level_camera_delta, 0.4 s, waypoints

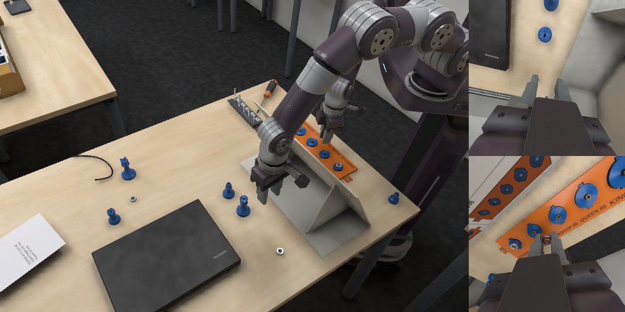R 316 875 870, -1 100 1, -13 -2 99, 19. L 95 780 562, 1 100 1, 79 -1 61, 36. Base. Camera 942, 0 75 67, 100 0 0

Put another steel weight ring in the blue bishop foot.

R504508464499498500481 L519576432499502500500 B500500500
